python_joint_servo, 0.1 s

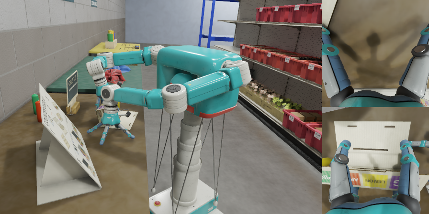R joints 68 54 -59 102 100 -95 57, 409 -201 78, -27 14 -95, 96 8 -27, 126, tips 0 -73 123, 73 0 123, 0 74 123, -73 0 123. L joints 79 7 -70 60 -112 89 -161, 499 -27 -3, 8 6 -100, -67 74 0, 126, tips 0 105 99, 105 0 99, 0 -104 100, -104 0 100. Torso joints 384. Base. Camera 949 862 523, -60 -72 -35, -78 62 5
right.servo_j([1.183, 0.943, -1.033, 1.780, 1.746, -1.651, 1.002])
right.gripper.move(0.126)
right.move_thumb(0.000, -0.073, 0.123)
right.move_index(0.073, 0.000, 0.123)
right.move_middle(0.000, 0.074, 0.123)
right.move_ring(-0.073, 0.000, 0.123)
left.servo_j([1.385, 0.120, -1.214, 1.050, -1.950, 1.545, -2.806])
left.gripper.move(0.126)
left.move_thumb(0.000, 0.105, 0.099)
left.move_index(0.105, 0.000, 0.099)
left.move_middle(0.000, -0.104, 0.100)
left.move_ring(-0.104, 0.000, 0.100)
torso.move(0.384)
base.move(0.000, 0.000, 0.000)

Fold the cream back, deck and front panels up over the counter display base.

right.servo_j([1.227, 0.873, -1.060, 1.712, 1.815, -1.741, 1.021])
right.move_index(0.073, 0.000, 0.124)
right.move_middle(0.000, 0.072, 0.124)
left.servo_j([1.388, 0.085, -1.275, 1.027, -2.015, 1.548, -2.753])
left.move_index(0.081, 0.000, 0.119)
left.move_middle(0.000, -0.105, 0.099)
left.move_ring(-0.105, 0.000, 0.099)
